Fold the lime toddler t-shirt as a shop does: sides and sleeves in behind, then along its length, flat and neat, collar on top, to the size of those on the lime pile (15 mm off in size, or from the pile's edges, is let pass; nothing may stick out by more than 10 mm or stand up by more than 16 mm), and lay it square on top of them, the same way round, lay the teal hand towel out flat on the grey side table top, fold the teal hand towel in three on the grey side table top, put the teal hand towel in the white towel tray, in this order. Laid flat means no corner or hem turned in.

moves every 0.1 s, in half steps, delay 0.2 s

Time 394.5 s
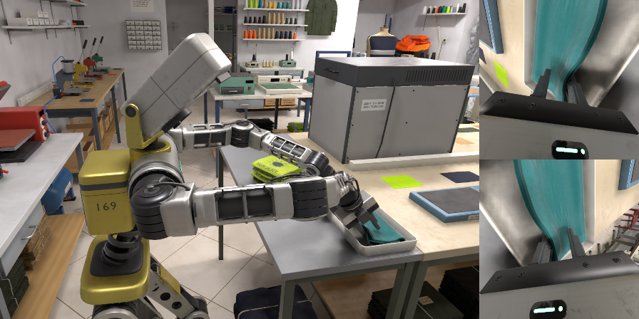C521 R605640463559580513578440517040e536576397 L597640499559580513422560483040e505585530

R490496498497500513500 L489498499497498513500
R487496497496500514505 L487498497496500514504
R489496496497500515500 L487496497497500515500
R489496499495500517500 L490496498497500518503
R490496498497500518500 L491496495497500518500
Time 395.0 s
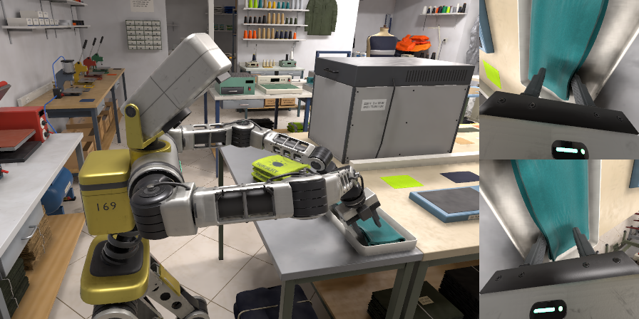C521 R603639463550586511584449519052e536575398 L595639498550586511416552481051e506585529

R489494499497500518505 L490494498497500518500
R490492498497500515500 L492490499497500515500
R493488498497500513500 L493486498497500513504
R496478498496500508500 L493480498498500510500
R494468499497500505503e496482508 L494470499
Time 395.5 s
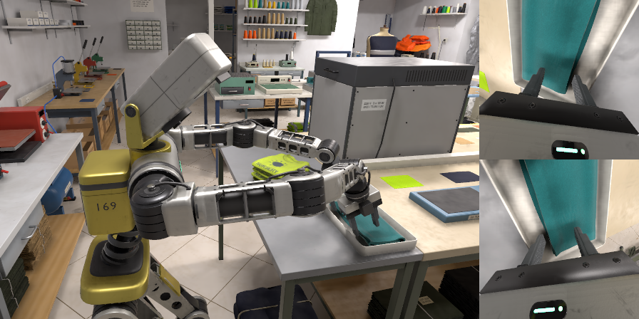C521 R600637462535593508591464521057e536576402 L592637498535593508409536480058e508583522

R494460499498500504500e497478505 L496460498498500504500
R497458500500500503500e495476504 L497458500
R500474500 L499472498
R500490500 L498490501500500500503
R500500500
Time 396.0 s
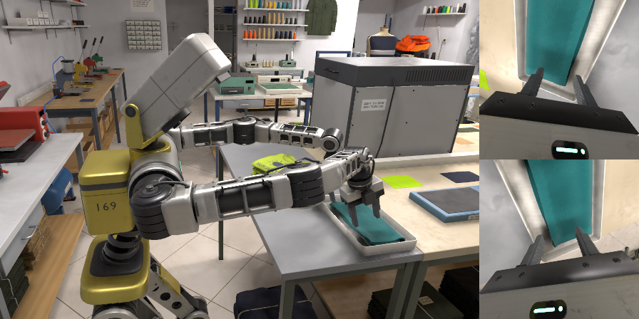C521 R599629462530595507593469521060e535571404 L591629497530595507407531479058e508579521

hold
hold
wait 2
R497494497 L497494500
R495486494500500500507 L493486501502500499506
R490474490500500497500 L487474503500500497500
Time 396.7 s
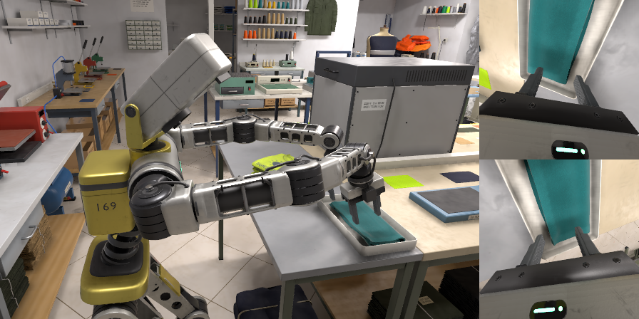C521 R599627462530595507593469521060e535571404 L591627497530595507407531479061e508579521

R484464487501500494510 L481464505501500494506e489476534
R476456483502500493500 L473456504501500494500e483466540
R472452482502500493507 L467454504502500493507
R468452480502500493500 L463452505502500493500
R465452479502500493506 L460452504501500494507
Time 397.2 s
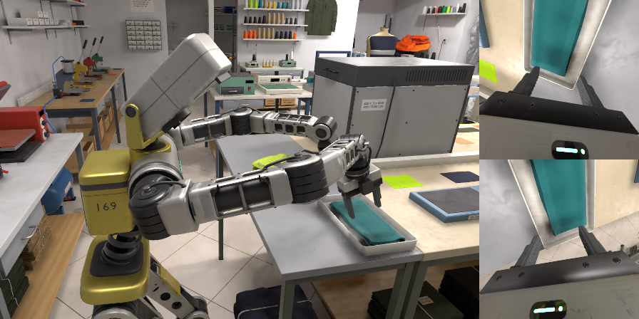C521 R594619458534594508591465521080e534565397 L586618498534594508409535479081e505574528

R462456479501502494500 L456456503501500494500
R460458479501502494505e483466460 L453460502501500494504
R455460480502500496500e481468458 L451460504501500494500
R451462478502500496505e480472460 L448460503502500496505
R448464478501500494500 L443464503502500496500
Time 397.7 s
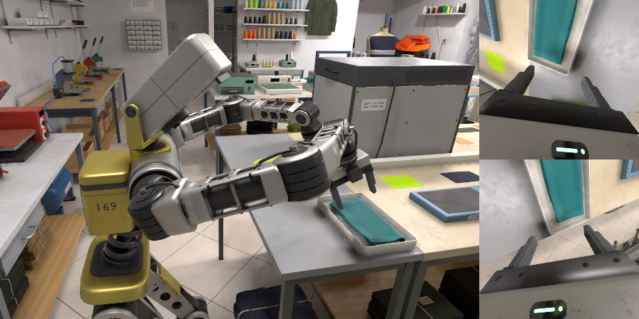C521 R583605452541591509589458520091e530555382 L572605499541591509412542480091e497565542

R445464477501500494504 L440464502502500496504
R441464478 L434464502502500496500
R437466477500500497505 L432466499500500497505
R434468476502500496500 L429468501500500497500
R431470476502500496503e471478464 L426470501502500496503
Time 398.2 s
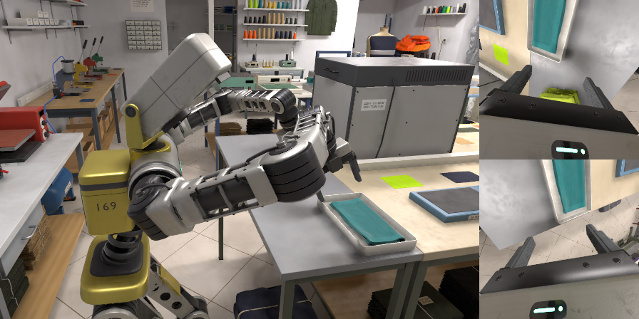C521 R567595446545589510587454519105e523550371 L555595499545589510413546480105e488560551

R435474478500500497500 L430474500502500496500
R444480481500500497500 L439478498500500497500
R460488486 L458486499e478484511
R475492492 L474492500500500500500e485490507
R489496496500500500500 L487496500
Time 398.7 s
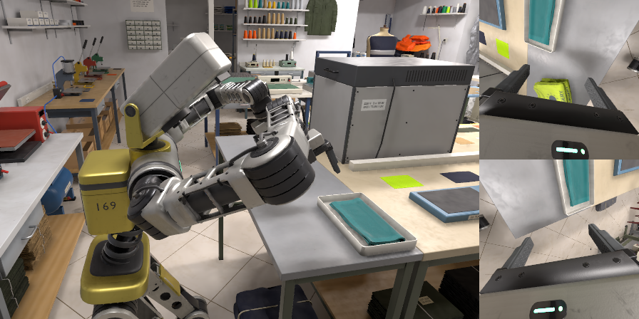C521 R552589441548587511585450519108e518546364 L539589499548587511415550481108e481557556

hold
hold
hold
hold
hold
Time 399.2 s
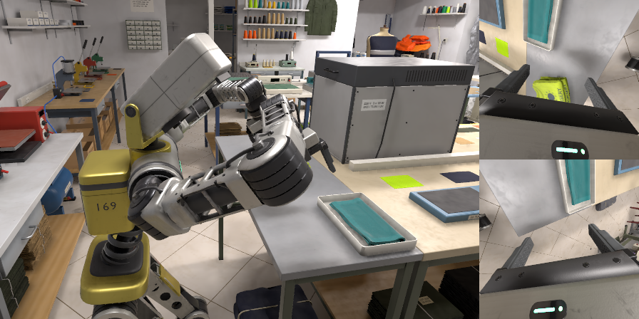C521 R550588440549587511585450519108e516546362 L537588499548587511415549481108e479556557

hold
hold
hold
hold
hold
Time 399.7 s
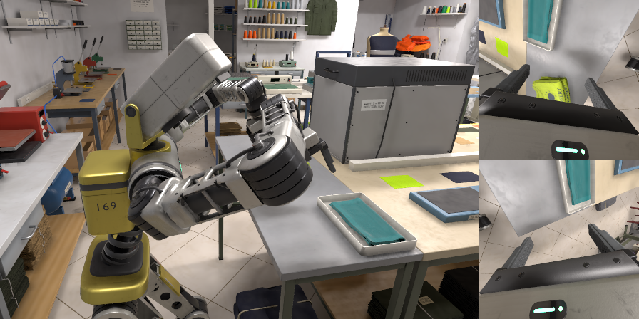C521 R550588440548587511585450519108e516546362 L537588499548587511415549481108e480556557

done
